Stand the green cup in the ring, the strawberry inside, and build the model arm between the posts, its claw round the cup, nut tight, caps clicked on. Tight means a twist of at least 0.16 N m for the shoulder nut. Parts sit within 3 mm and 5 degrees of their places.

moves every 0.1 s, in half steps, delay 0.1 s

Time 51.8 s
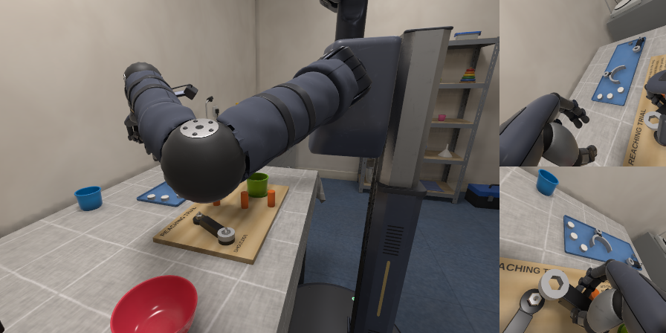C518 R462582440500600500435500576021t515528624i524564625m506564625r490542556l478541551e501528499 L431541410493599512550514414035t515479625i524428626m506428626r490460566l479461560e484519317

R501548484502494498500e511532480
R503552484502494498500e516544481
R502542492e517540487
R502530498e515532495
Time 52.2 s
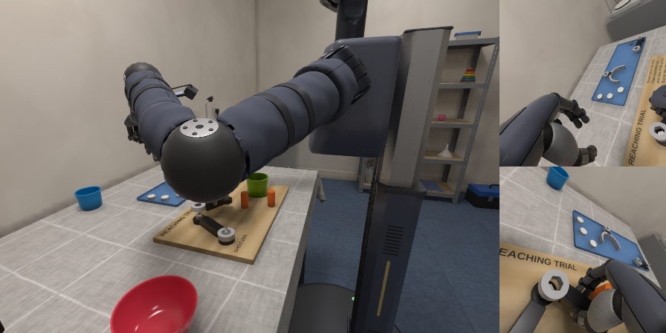C518 R462593437502600502431500573021t515528625i524564625m506564626r490543556l478542551e503534495 L431541410493599512550514414035t515479625i524428626m506428626r490460566l479461560e484519317

R500522500e513526497
R500518500e511520498
R500516500
R500514500
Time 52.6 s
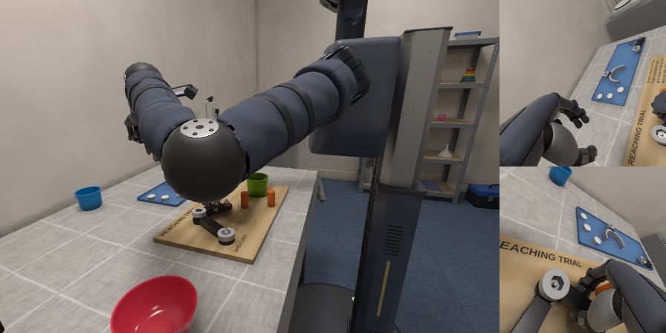C518 R462597437501600502431500573021t515528625i524564625m506564626r490543556l478542551e506540494 L431541410493599512550514414035t515479625i524428626m506428626r490460566l479461560e484519317

hold
R500502500
hold
hold
R506500501500506500500
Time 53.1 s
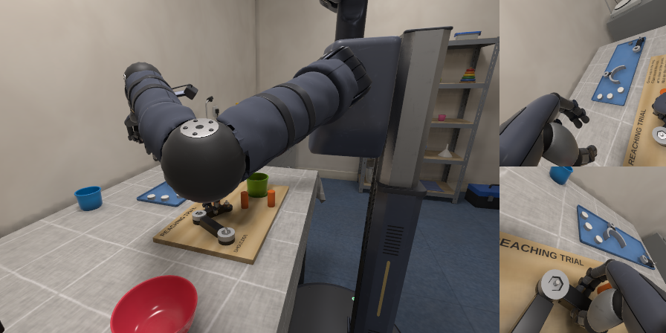C518 R462599437501600502431500573021t515528625i524564625m506564626r490543556l478542551e506541494 L431541410493599512550514414035t515479625i524428626m506428626r490460566l479461560e484519317

R510502502500510500500
R508502502
hold
hold
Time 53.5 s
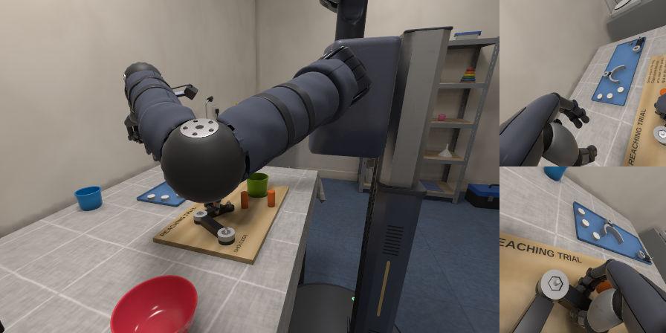C518 R464599438501600502435500576021t515528625i524564625m506564626r490543556l478542551e507542493 L431541410493599512550514414035t515479625i524428626m506428626r490460566l479461560e484519317

R500500500
Rt501511497i499495499m500494498
Rt500504499i500498500m500498499
Rt500499500i500501500m500501500
Rt500498500i500502500m500502500
Rt500497500i500503500m500503500
Rt500496500i500504500m500504500
Rt500489500i500512500m500512500r500500503l501498503
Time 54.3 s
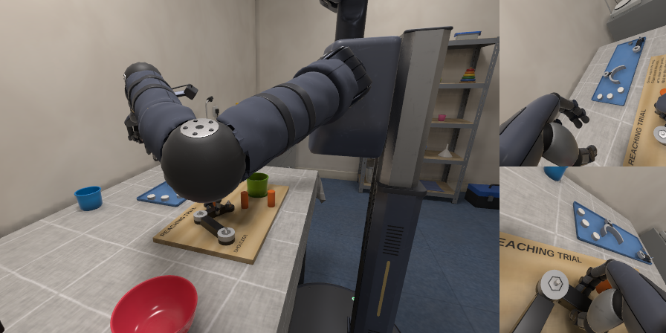C518 R464599438502600502434500576027t515525625i524567625m506567626r490543556l478542551e507542493 L431541410493599512550514414035t515479625i524428626m506428626r490460566l479461560e484519317

Rt500491500i500510500r500499503l500499503
Rr500498507l501498505
Rr500499503l500499503
Rr500500502
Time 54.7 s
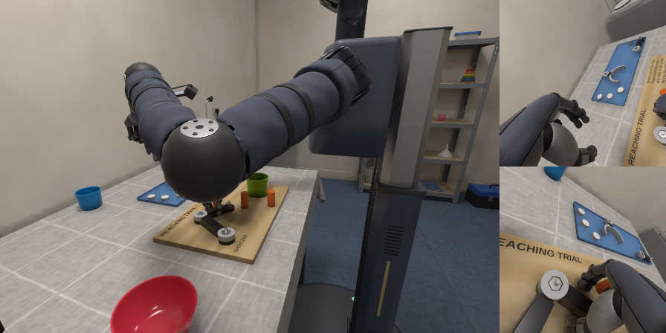C518 R464599438501600502434500576047t514516625i524578625m507578626r490541561l478540555e507542493 L431541410493599512550514414035t515479625i524428626m506428626r490460566l479461560e484519317

Rr500500502l500500502
R500498500
R500482500r500500502
R502458502r500500502l500500502
R500428508m500500499
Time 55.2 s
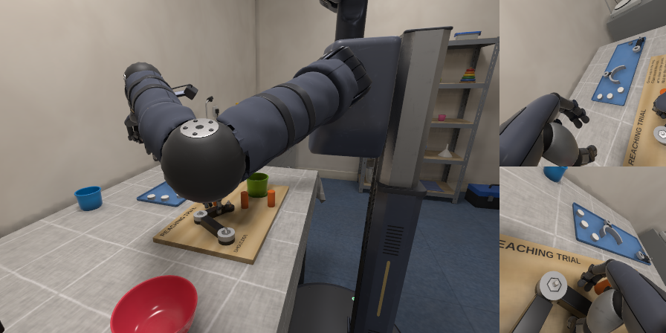C518 R464597438501600502434500576048t515515625i524578625m507578626r490541564l478540558e506542493 L431541410493599512550514414035t515479625i524428626m506428626r490460566l479461560e484519317

R498412518500498500500e484462525
R495428552500494500500r500499501l501500501e487446561
R493458587500490500500e493428595
R492486609500488500500e509432608
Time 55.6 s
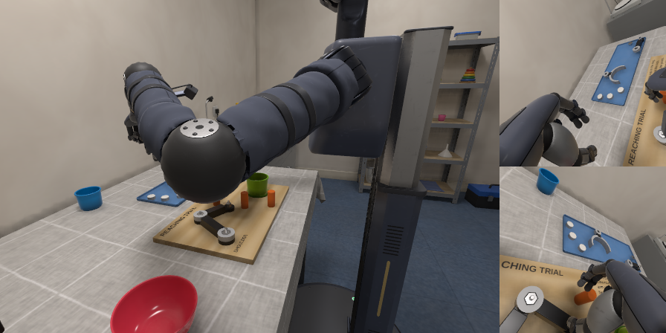C518 R463581445501600502432499573048t515515625i524578625m507578625r490540566l479539559e504534500 L431541409493599512550514414035t515479625i524428626m506428626r490460566l479461560e484519317

R491504613500488498500e530456607
R490512610498488498500e544474600
R490512610498488500500e555482596
R490512610500486500500
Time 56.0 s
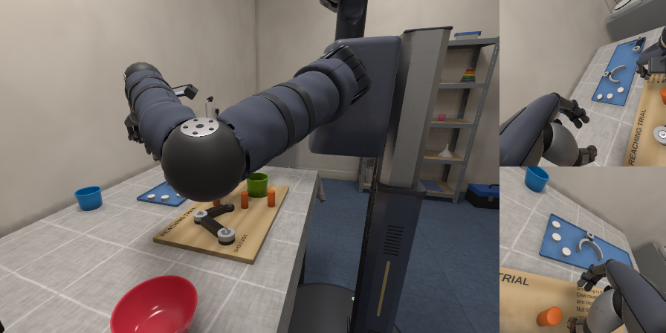C518 R461582470501600501426500567048t515515625i524578625m507578625r490540566l479540560e509523523 L431541410493599512550514414035t515479625i524428626m506428626r490460566l479461560e484519317

R490512610500486502500
R492512611500488502500
R492512611500488500500
R490512610500488500500
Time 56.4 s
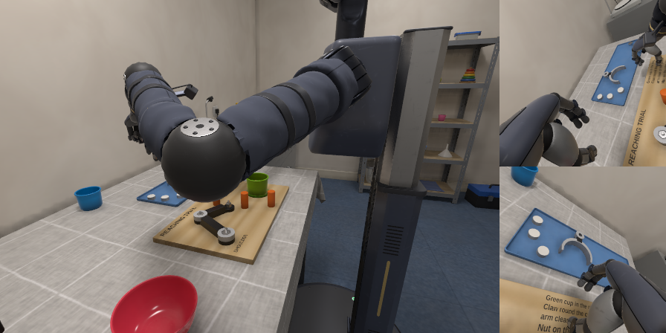C518 R459585494501600501419500559048t515515625i524578625m507578625r490540566l479540560e523520541 L431541410493599512550514414035t515479625i524428626m506428626r490460566l479461560e484519317

R490512610500488502500
R492512611500486502500
R491512613500486500500e559478538
R490512612500488500500e549478529
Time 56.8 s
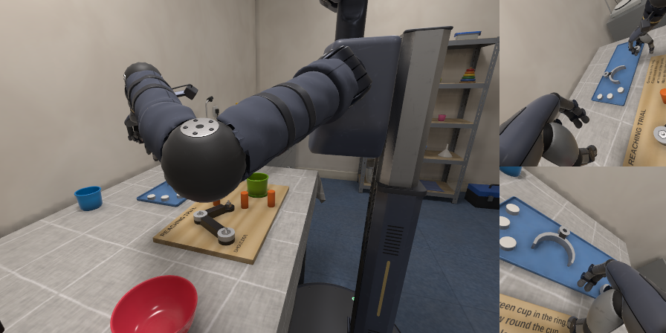C518 R457587518501600501414500550048t515515625i524578625m507578625r490540566l479540560e538517553 L431541410493599512550514414035t515479625i524428626m506428626r490460566l479461560e484519317

R488512610500488502500e540486521
R490512610500488502500e539486519
R492510611500488500500
R491510607500488500500
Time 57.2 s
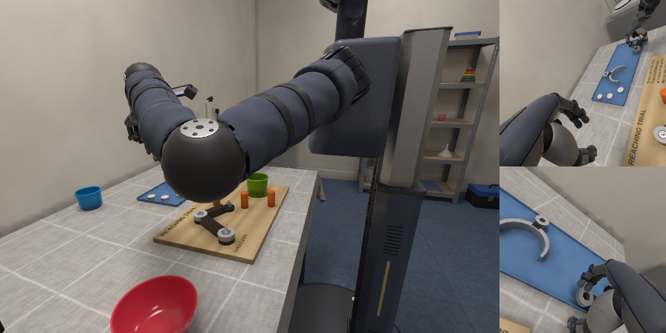C518 R455590542500600501409500542048t515515625i524578625m507578625r490540566l479540560e547513558 L431541410493599512550514414035t515479625i524428626m506428626r490460566l479461560e484519317

R490510600500488502500
R493508578500492502500
R497506553500494500500
R498502526
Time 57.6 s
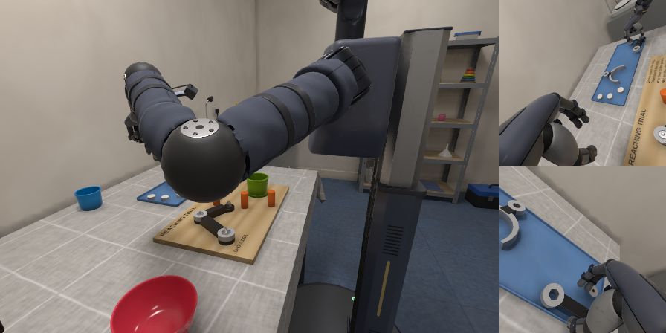C518 R453592561500600500406500535048t515515625i524578625m507578625r490540566l479540560e550512559 L431541410493599512550514414035t515479625i524428626m506428626r490460566l479461560e484519317

R498500508
hold
hold
hold
hold
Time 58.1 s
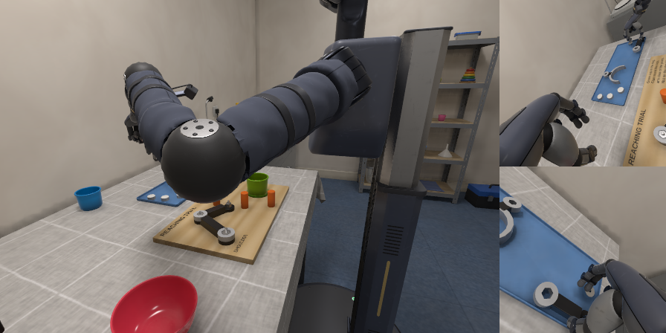C518 R453592563500600500406500534048t515515625i524578625m507578625r490540566l479540560e549513559 L431541410493599512550514414035t515479625i524428626m506428626r490460566l479461560e484519317

R503512503t500506500i500495500m500496500
R505526505500498500500
R507540506m500496500
R505544503t500505499i500496500m500496500e491514494
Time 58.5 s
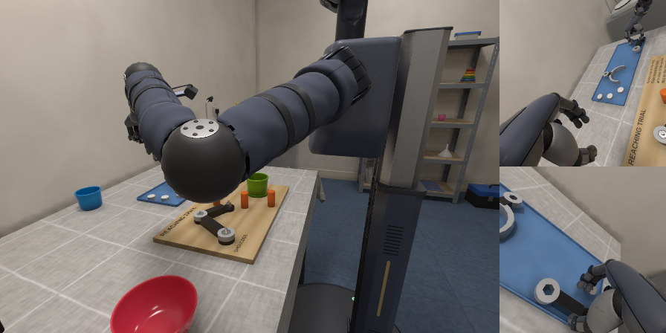C518 R453596564500600500406500533039t515520625i524573625m506575625r490540566l479540560e549514558 L431541410493599512550514414035t515479625i524428626m506428626r490460566l479461560e484519317

R503536503500500502500t500505499i500496500m500496500
R500522500t500504500i500496500m500496500
R500512500t500503500i500496500m500496500
Rt500503500i500496500m500496500
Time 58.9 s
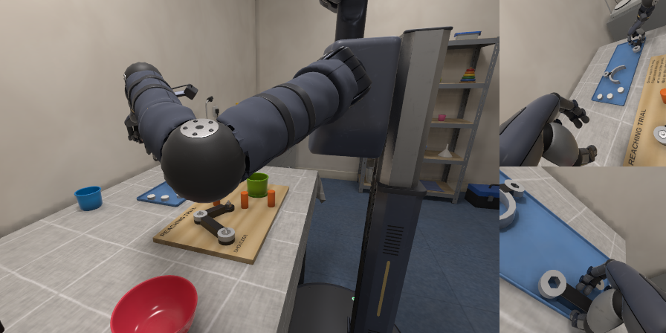C518 R454603564500600500406500533030t515525624i524569625m506570625r490540566l479540560e548517557 L431541410493599512550514414035t515479625i524428626m506428626r490460566l479461560e484519317

Rt500503500i500496500m500496500
Rt500503500i500496500m500496500
Rt500503500i500496500m500496500
Rt500501500i500501500m500496500
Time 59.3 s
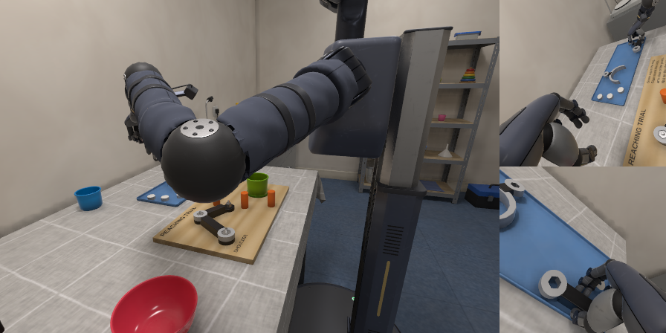C518 R454603564500600500406500533023t515527624i524565625m506565625r490540566l479540560e548517557 L431541410493599512550514414035t515479625i524428626m506428626r490460566l479461560e484519317

Rt500499500i500501500m500498500
Rt501505499i499497499m500499499l500500499
Rt501511497i499494498m500497498r500500497l500500497
Rt501516496i499492498m499495498
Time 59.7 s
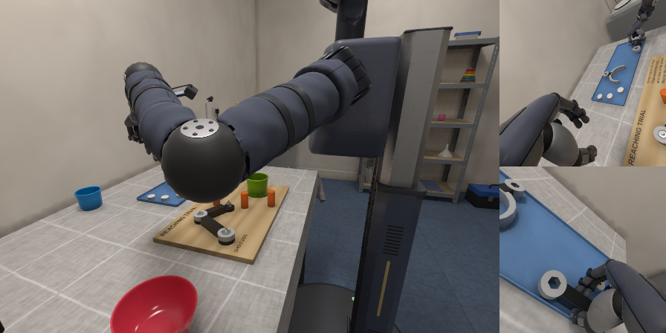C518 R454603564500600500406500533021t515528624i524564625m507564625r490540566l479540559e548517557 L431541410493599512550514414035t515479625i524428626m506428626r490460566l479461560e484519317

R500496500t501514496m499494498r500500497
R500480498r500500497l501501498
R501458496l501501498
R504434482r500500497l501501498
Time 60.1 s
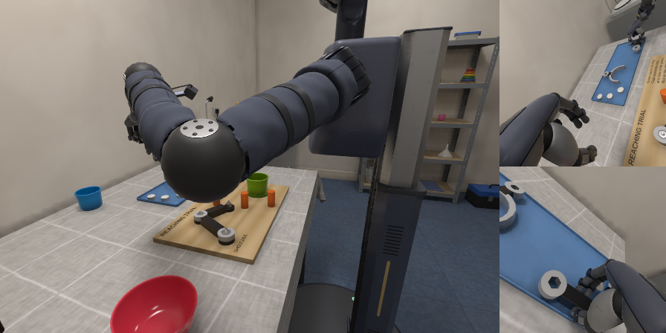C518 R454601564500600500406500533019t515529624i524564625m506564625r490540562l479540556e548516558 L431541410493599512550514414035t515479625i524428626m506428626r490460566l479461560e484519317

R508422463t501512497r500500497l500500498
R515442432500498500500e518472510
R521472406500496498500r500501497l500500498
R521490394
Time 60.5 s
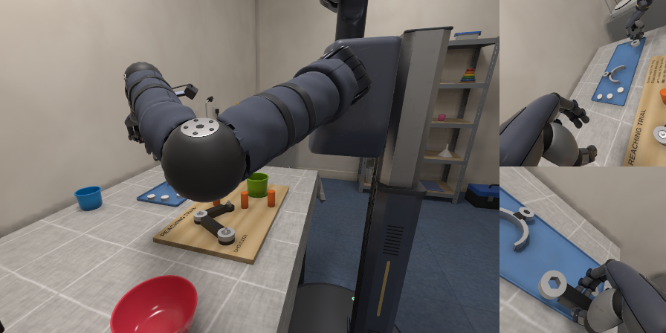C518 R456587553499600500405499533019t515529624i524564625m506564625r490540559l479540554e553510560 L431540410493599512550514414035t515479625i524428626m506428626r490460566l479461560e484519317

R522494392498498500500
R522492390498496500500m500494498r499501499l500501499
R524492393e481506494
R524494393500496500500e472506490
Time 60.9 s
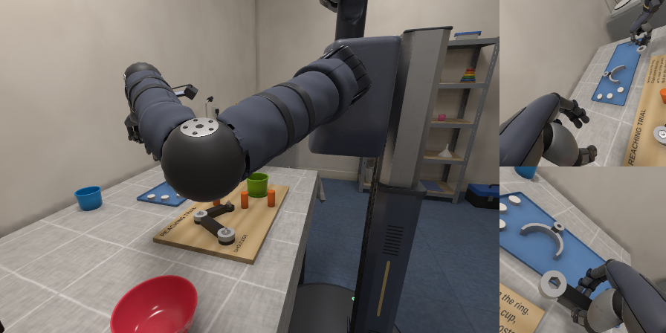C518 R461586530500600500405500531019t515529624i524563625m506564625r490541557l478541552e553512560 L431541410493599512550514414035t515479625i524428626m506428626r490460566l479461560e484519317

R522494390r500502499l500500499
R522494390500498498500
R524494393500496498500
R524492393e447518472
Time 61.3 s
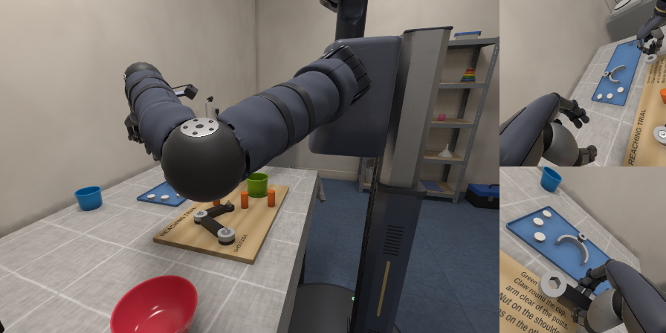C518 R466584506500600500404500529019t515529624i524563625m506564625r490543556l478542551e545515557 L431541410493599512550514414035t515479625i524428626m506428626r490460566l479461560e484519317

R524492393e440520464
R522492392500496500500e436520457
R522494392e434524448
R523494395e433524442
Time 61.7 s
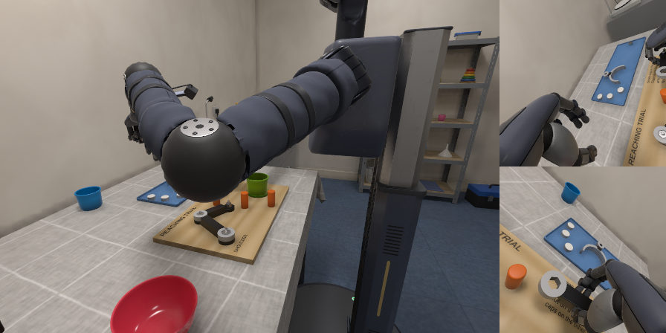C518 R471583483499600500404499526019t515529624i524563625m506564625r490543556l478541551e533519549 L431541410493599512550514414035t515479625i524428626m506428626r490460566l479461560e484519317

R522494400500498500500e438524439
R517494422500496498500e452518448
R511496449e469512464
R505498477e485506482
